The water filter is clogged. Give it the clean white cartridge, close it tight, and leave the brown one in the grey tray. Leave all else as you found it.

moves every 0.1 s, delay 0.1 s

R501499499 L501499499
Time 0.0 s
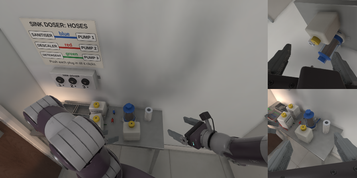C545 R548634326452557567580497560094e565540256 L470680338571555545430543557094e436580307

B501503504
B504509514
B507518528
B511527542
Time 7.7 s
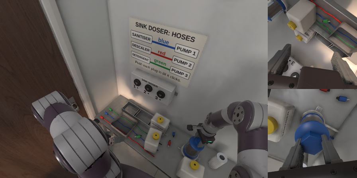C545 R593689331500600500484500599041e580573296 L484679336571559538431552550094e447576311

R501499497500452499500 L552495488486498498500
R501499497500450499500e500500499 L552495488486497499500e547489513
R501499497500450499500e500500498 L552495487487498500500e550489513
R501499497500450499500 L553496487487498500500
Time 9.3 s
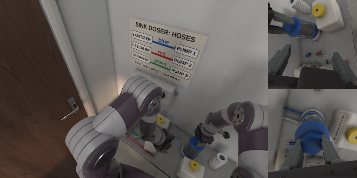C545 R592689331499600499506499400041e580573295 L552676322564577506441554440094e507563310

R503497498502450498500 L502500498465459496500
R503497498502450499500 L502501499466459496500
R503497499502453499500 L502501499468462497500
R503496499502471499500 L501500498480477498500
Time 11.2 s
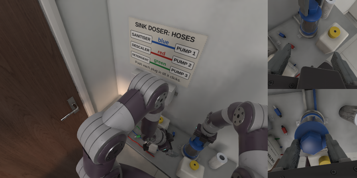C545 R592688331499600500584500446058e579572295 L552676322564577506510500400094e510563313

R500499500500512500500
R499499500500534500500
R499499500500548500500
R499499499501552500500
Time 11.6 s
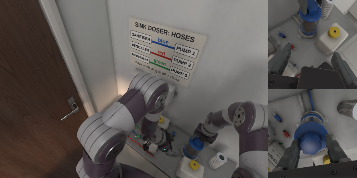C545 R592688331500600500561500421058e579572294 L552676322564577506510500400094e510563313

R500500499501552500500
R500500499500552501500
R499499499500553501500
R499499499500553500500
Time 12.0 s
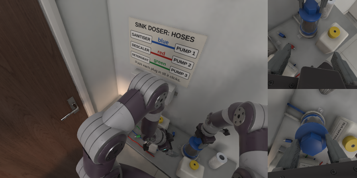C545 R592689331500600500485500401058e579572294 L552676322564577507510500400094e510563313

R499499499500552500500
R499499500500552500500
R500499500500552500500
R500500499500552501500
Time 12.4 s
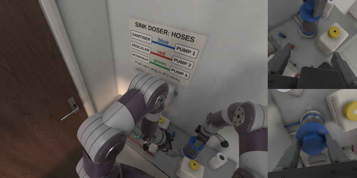C545 R592689331501600500418501442058e579573295 L552676322564577507510500400094e510563313

R499500499501552501500
R499499499500552500500
R499499499500552500500
R499499499500552500500
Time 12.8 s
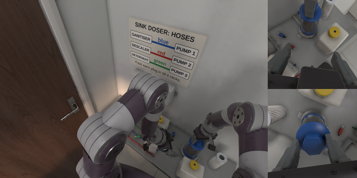C545 R592689331501600500402501519058e579573295 L552676322564577507510500400094e510563313

R499499499501553501500
R499499499501552501500
R500500499500552500500
R500500499500552500500
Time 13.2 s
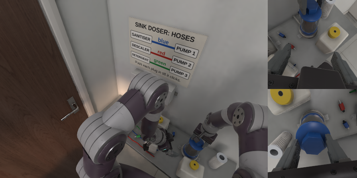C545 R592689331500600500445500584058e579573295 L552676322564577506510500400094e510563313

R499499499500552501500
R499499499501552501500
R499499500501553500500
R499499499500553500500
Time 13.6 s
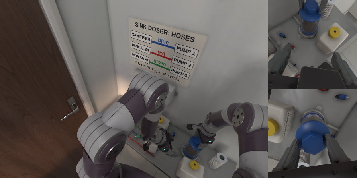C545 R592689331500600500523500597058e579573294 L552676322564577506510500400094e510563313

R499499499500552500500
R500500500500552500500
R499500500501540500500
R499499499501519500500
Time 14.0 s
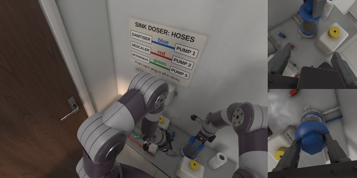C545 R592689331500600499585501553058e579573295 L552676322564577506510500400094e510563313

hold
hold
R500499499500499500460
R500499499500499500460
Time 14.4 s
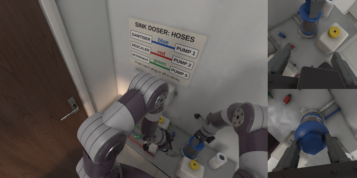C545 R592689331500600500589500545058e579573294 L552676322564577507510500400094e510563313

R499499499500500500460
R499500499500500500490
R499499499500488500490
R500499499500467500490
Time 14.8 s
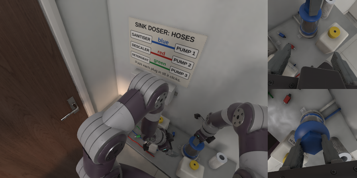C545 R592689331500600500588500547041e579573294 L552676322564577507510500400094e510563313

R499499499500452499500
R499499499500448499500
R499499499500448499500
R499499498500448499500
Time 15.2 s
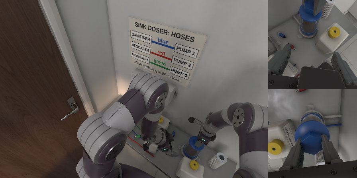C545 R592689331499600500536501593041e578573294 L552676322564577506510500400094e509563313

R499499498500448499500
R499499498500448498500
R499499497500447498500
R499499497500447499500
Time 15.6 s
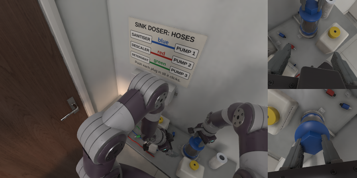C545 R592689331499600499457500591041e578573294 L552676321564577506510500400094e510563312

R499499497500448499500
R499499497500448499500
R499499496501448499500
R500499496501448499500
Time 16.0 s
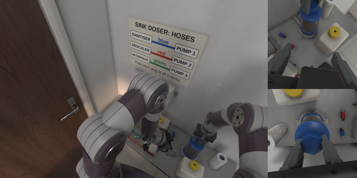C545 R592689331500600499405500532041e578573294 L552676321564577506510500400094e510563312

R500499496500448499500
R500499496500448499500
R501499496500448499500
R501499496500448498500
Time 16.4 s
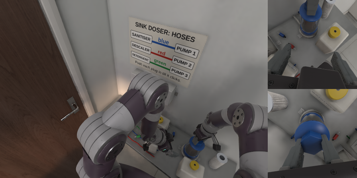C545 R592689331499600500411499454041e579573293 L552676321564577506510500400094e510563312

R501499496501448498500
R502499497501447498500
R502499497501447498500
R502499497501448498500
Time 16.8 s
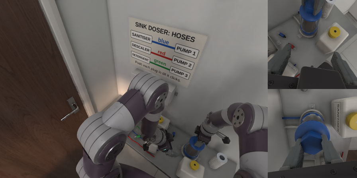C545 R592689331499600500473499404041e579573294 L552676321564577506510500400094e510563312

R502498498501448498500
R502498498501448498500
R502497498502448499500
R502497498502448499500
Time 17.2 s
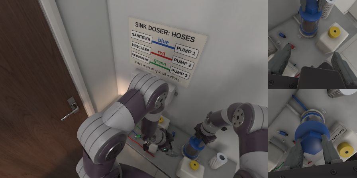C545 R592688331499600499550500413041e579573294 L552676322564577506510500400094e510563313

R502496499502460499500
R502497499502481499500
hold
hold
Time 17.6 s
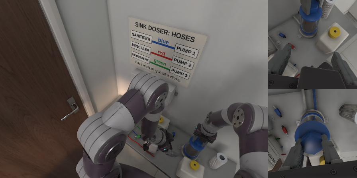C545 R592688330499600499584500446041e579573293 L552676321564577506510500400094e510563312

R501497499502500499517
hold
R501497499
hold
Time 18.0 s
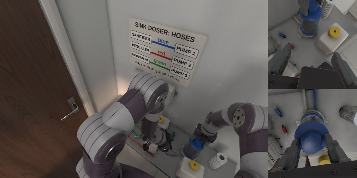C545 R592688331500600500584500446058e578572293 L552676322564577507510500400094e510563313

R500500500500504500500
R499500500500523500500
R499499500500543500500
R499499499501551500500
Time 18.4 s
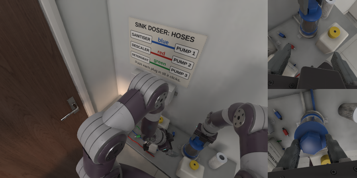C545 R592688331500600500568500427058e578573293 L552676322564577506510500400094e510563313

R500499499501552500500
R500499499500552501500
R499499499500552501500
R499500499500552500500
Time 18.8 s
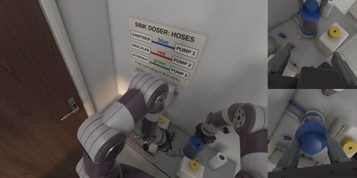C545 R592688331499600500495500400058e578573293 L552676322564577507510500400094e510563313

R499500499500552500500
R499499500500552500500
R500499500500552500500
R500500499500553501500
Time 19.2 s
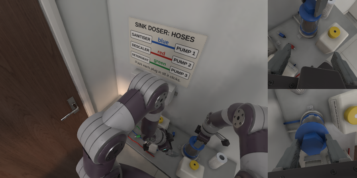C545 R592688331500600500425500434058e578573293 L552676322564577506510500400094e510563313

R500500499501553501500
R499499499501552500500
R499499499500552500500
R499499499500552501500
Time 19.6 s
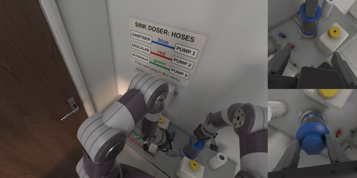C545 R592688331501600500400501509058e578573293 L552676322564577506510500400094e510563313

R500499499500552501500
R500499499500552500500
R499500499500552500500
R499500499501552500500
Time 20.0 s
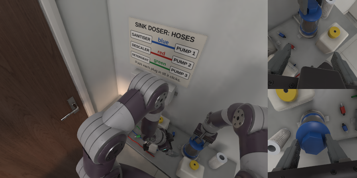C545 R592688331501600499437501578058e578573294 L552676322564577506510500400094e510563313

R499499499501552501500
R499499499500553501500
R500499499500553500500
R499499499500552500500
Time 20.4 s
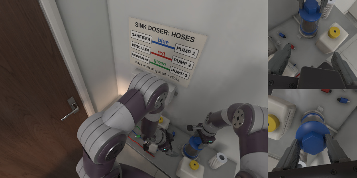C545 R592688331500600499513501599058e578573294 L552676322564577507510500400094e510563313

R499499499501552500500
R499500499501552500500
R499500499500548501500
R500499500500530500500
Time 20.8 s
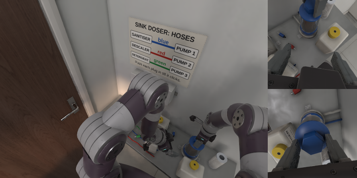C545 R592689331500600500580501560058e578574293 L552676322564577506510500400094e510563313

hold
R499499499500501500500
R499499499500500500460
R500499499500500500460
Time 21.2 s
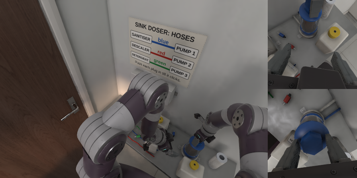C545 R592689331500600499589501545053e578573293 L552676322564577506510500400094e510563313

R499499499501500500460
hold
R499499499500496500500
R499499499500477500500
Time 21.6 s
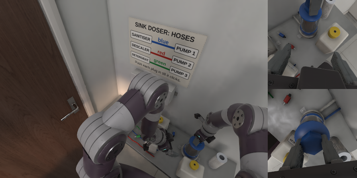C545 R592689331500600500588500547041e578573293 L552676322564577506510500400094e510563313

R499499499500457500500
R499499499500449500500
R499499499500448499500
R499499498500448499500
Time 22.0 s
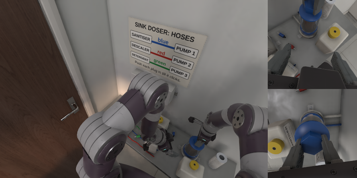C545 R592688331499600500535501594041e578573293 L552676322564577506510500400094e509563313

R499499498500448499500
R499499498500448499500
R498499498500448499500
R499499497500448499500
